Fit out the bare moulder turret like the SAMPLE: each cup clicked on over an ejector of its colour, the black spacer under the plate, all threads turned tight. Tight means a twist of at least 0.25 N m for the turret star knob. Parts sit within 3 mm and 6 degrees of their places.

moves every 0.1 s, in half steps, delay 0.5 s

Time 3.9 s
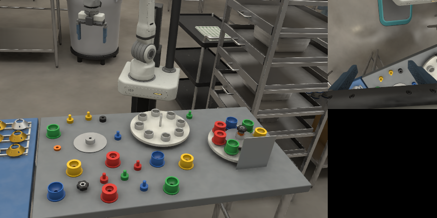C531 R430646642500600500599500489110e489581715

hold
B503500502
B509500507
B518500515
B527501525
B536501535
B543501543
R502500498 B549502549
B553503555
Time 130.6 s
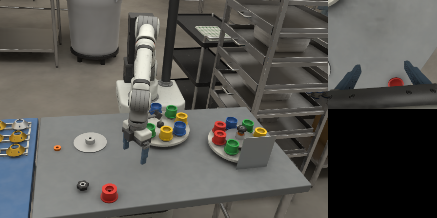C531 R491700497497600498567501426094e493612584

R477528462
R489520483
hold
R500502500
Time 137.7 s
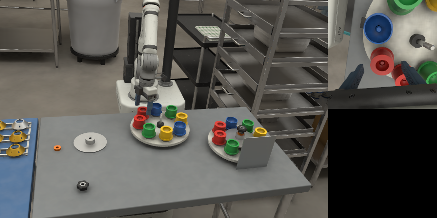C531 R496701588494600496560500420082e495581660

R412512430502460500500
R412518428502460500500
R412522428502460500500
R412526428502460500500
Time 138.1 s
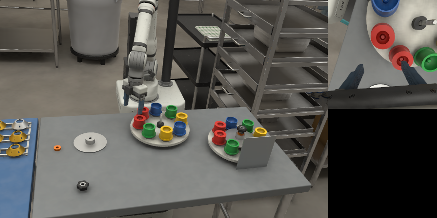C531 R482697575498600496577499436082e494582651

R414532428502460500500
R422540435502464500500
R433548446502470502500
R453548462502478502500
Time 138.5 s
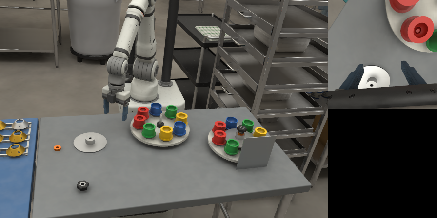C531 R464700561500600498592499460082e487585633

R474540478500486502500
R491526491
R496512498
R500502500500500500500
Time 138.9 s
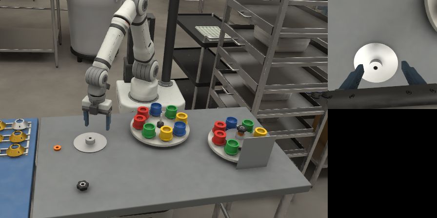C531 R448707548501600500599499483082e477592616

hold
hold
R500514500500500500460
R500530500500500500460
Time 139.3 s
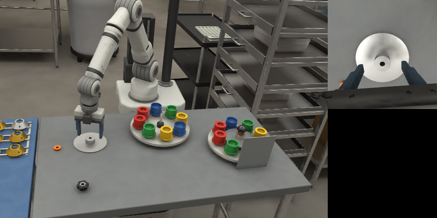C531 R445713545500600500599500490082e474595611

R500536500500500500460
R500528500500500500460
R500514502500500500463
hold
hold
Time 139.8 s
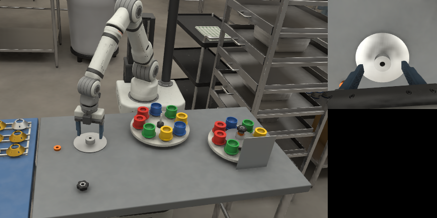C531 R445715545500600500599500490080e474596610

hold
hold
R500496500
R502482500
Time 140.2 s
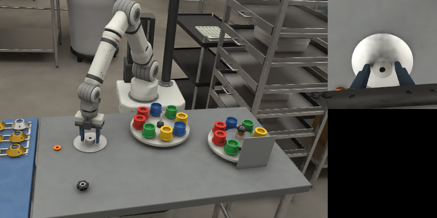C531 R445720545500600500599500490044e473597608

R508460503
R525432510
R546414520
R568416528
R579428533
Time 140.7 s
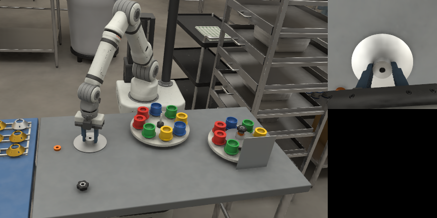C531 R445719545500600500599500490038e473597608

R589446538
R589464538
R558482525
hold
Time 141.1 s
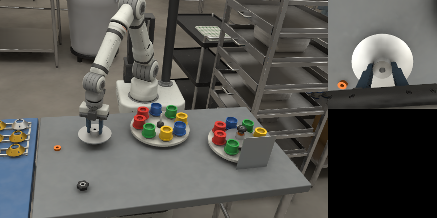C531 R451707548500600500599500490037e478592615

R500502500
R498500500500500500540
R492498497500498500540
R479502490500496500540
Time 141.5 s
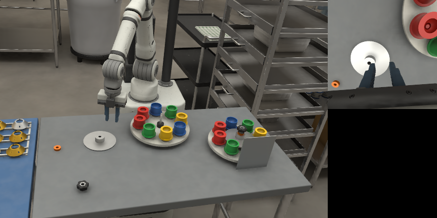C531 R469696556500600499599500490030e488585630

R459526482502492500540
R444552477500488500532
R442568475500488500500
R450568479500490500500
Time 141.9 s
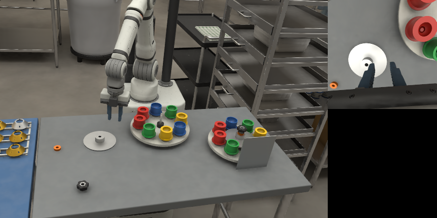C531 R469696556500600500599500490037e488585630

R467554487
R482538494
R494520497
R498508500
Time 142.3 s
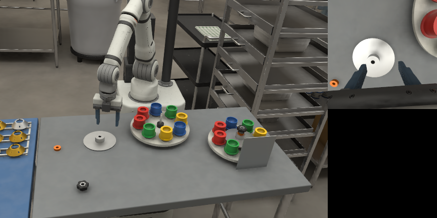C531 R459705551500600500600500497077e483589621

R500500500500498500500
R500500500
hold
R500506500500500500460
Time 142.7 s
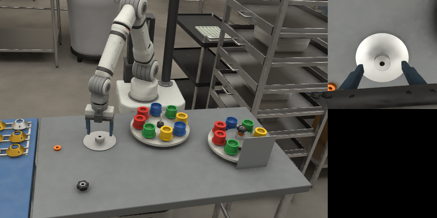C531 R454713549500600500600500499082e479592614

R500518500500500500460
R500530502500500500460
R498532500500500500460
R498522500500500500467
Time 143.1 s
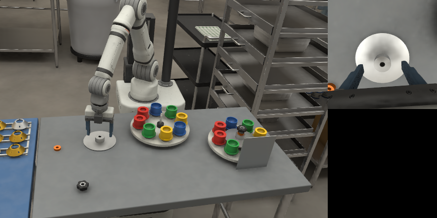C531 R454714549500600500600500500082e479593614

R500510500
hold
hold
hold
